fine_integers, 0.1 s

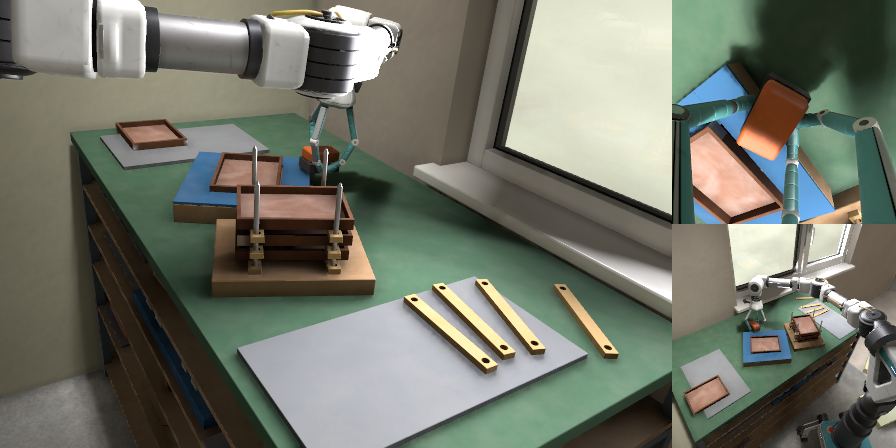R 550 -584 856, 3 11 -99, -88 -47 -8, 36, tips 0 -42 199, 5 15 194, -4 15 194. Base. Camera -606 -572 1290, 90 -4 -44, -1 -100 8
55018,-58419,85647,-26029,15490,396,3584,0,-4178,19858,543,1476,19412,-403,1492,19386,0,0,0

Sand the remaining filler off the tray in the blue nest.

55077,-58812,85765,-25925,15642,370,2083,0,-857,19083,-821,-490,18600,891,-489,18582,22,-8,-4
